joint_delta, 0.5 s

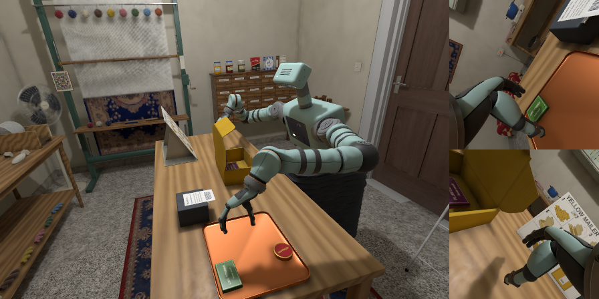R joints 44 68 5 132 109 -120 79, 485 -273 136, 1 1 -100, 98 21 1, 67, tips 12 0 104, 18 79 105, 4 80 105. L joints 73 90 -48 83 93 -69 33, 641 504 119, 2 23 -97, -100 -1 -3, 72, tips 12 3 104, 17 -82 105, 3 -82 105. Torso joints 110. Base. Camera 788 999 576, -22 -90 -39, -96 26 -6

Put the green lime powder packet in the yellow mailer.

R498499501501499500500501t500500500i500500500m500500500 L572376488222505520295502t500501500i500499500m500499500 B500500500
